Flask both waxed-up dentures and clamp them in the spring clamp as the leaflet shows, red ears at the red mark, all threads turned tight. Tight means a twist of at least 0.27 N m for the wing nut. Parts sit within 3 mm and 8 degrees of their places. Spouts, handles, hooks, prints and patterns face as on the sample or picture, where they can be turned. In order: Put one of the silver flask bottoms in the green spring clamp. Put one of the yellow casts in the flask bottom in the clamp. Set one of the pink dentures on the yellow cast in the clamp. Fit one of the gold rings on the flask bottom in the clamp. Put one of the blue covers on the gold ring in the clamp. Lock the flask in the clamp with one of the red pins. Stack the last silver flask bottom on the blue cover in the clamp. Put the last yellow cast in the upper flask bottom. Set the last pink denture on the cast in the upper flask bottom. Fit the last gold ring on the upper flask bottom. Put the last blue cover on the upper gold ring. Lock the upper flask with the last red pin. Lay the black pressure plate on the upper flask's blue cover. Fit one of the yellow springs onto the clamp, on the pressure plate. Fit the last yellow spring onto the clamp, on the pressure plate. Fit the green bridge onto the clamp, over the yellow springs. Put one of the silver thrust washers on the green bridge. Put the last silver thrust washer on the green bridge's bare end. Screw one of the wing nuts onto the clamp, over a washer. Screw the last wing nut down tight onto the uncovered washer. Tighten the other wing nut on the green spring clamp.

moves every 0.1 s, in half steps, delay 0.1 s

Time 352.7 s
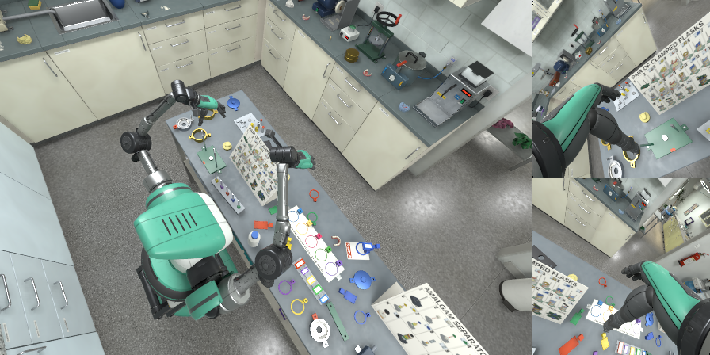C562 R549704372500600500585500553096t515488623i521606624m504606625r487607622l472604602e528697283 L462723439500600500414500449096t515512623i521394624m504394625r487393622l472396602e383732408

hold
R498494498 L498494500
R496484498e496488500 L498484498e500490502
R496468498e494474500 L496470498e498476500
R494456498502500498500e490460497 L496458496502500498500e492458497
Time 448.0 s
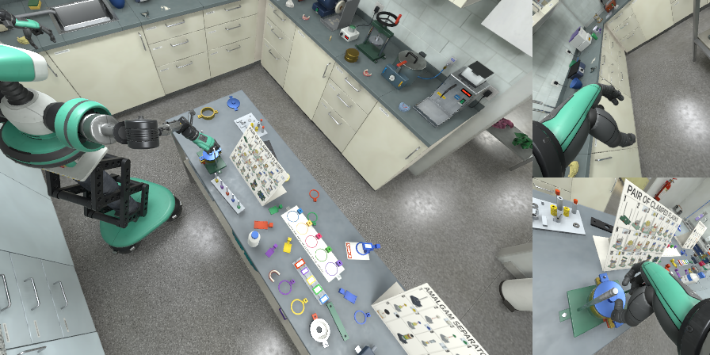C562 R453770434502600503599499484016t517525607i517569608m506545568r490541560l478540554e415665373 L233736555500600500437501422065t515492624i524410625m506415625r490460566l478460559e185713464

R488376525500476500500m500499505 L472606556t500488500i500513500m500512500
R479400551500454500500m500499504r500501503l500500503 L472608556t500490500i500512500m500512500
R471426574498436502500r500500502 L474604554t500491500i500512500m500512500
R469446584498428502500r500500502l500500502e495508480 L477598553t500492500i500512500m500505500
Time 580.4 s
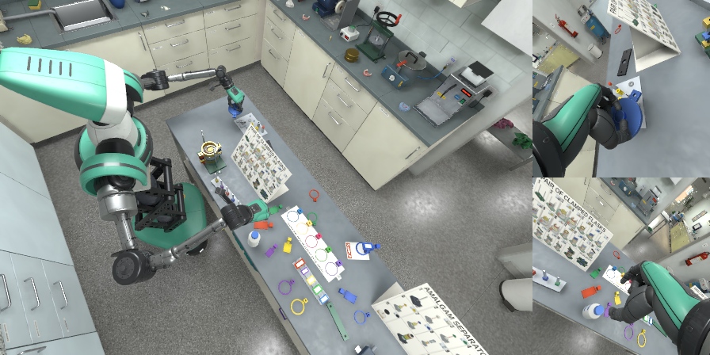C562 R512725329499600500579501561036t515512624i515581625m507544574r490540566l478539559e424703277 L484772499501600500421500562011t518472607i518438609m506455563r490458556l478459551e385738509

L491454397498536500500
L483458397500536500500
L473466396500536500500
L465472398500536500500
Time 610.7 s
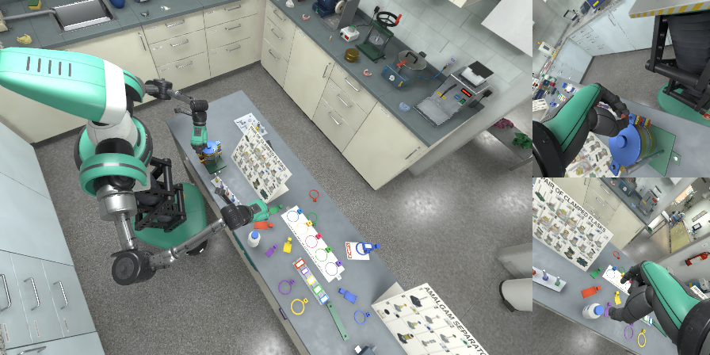C562 R512725329499600500579501561036t515512624i515581625m507544574r490540566l478539559e424703277 L443764426506600501510498599003t515464624i524448625m507444625r490457556l478458550e389745502

hold
hold
hold
hold
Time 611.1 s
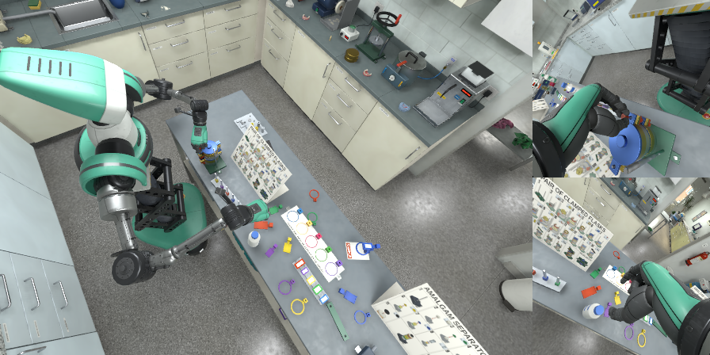C562 R512725329499600500579501561036t515512624i515581625m507544574r490540566l478539559e424703277 L443764426505600502510498599003t515464624i524448625m507444625r490457556l478458550e389745502

hold
L500498502
L500494502
Lt500487496i499504498m499510495
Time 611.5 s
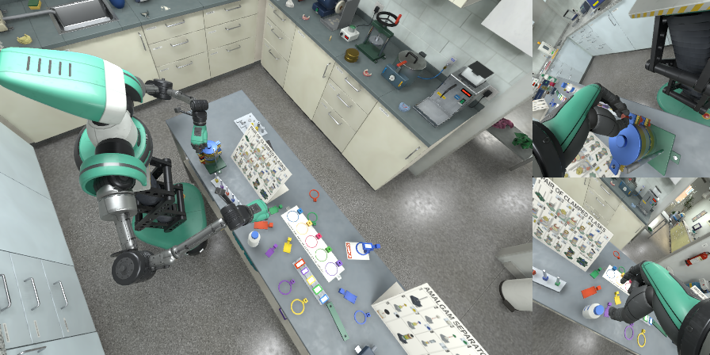C562 R512725329499600500579501561036t515512624i515581625m507544574r490540566l478539559e424703277 L443764426505600502510498599003t515464624i524448625m507444626r490457556l478458550e389745502

L502496500t500490497i499503499m499508496
Lm499509495
hold
hold
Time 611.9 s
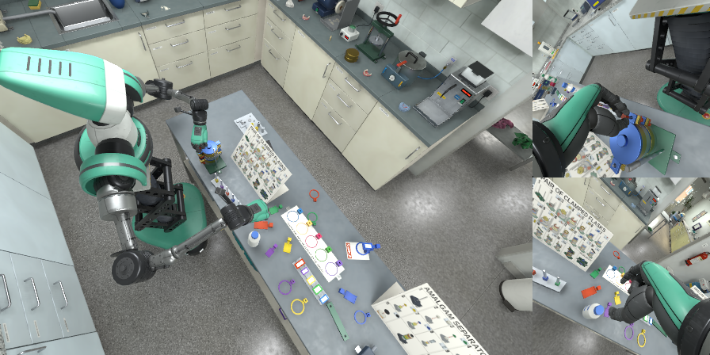C562 R512725329499600500579501561036t515512624i515581625m507544574r490540566l478539559e424703277 L443763426505600502510498599003t515464624i524448626m507443625r490457556l478458550e390745502

L500498500
L500496500
L500496498498500498500
L498496496496500498500
L498498496496498498500
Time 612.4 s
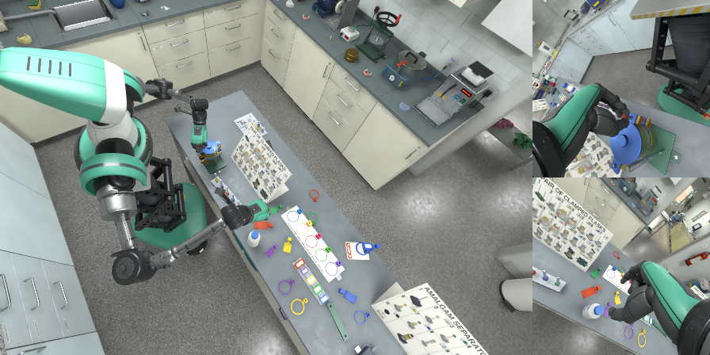C562 R512725329499600500579501561036t515512624i515581625m507544574r490540566l478539559e424703277 L443763426506600501510498599003t515464624i524448626m507444625r490457556l478458550e390745502

hold
hold
L500500500
hold
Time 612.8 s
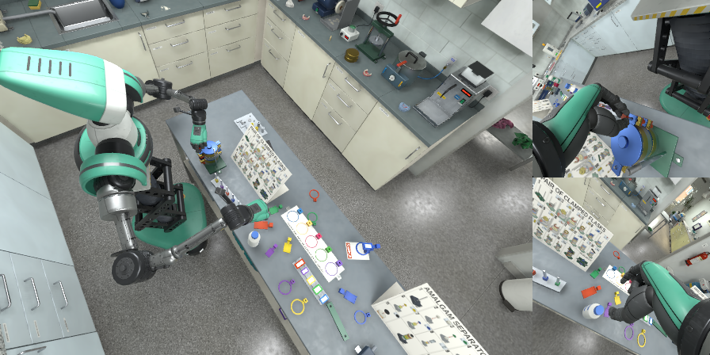C562 R512725329499600500579501561036t515512624i515581625m507544574r490540566l478539559e424703277 L443763426507600500509500600003t515464624i524448626m507444625r490457556l478458550e389745502

hold
L500502500498502498500
L500506502
L498510502498500498500
L498512502498498498500
L498512502496500498500
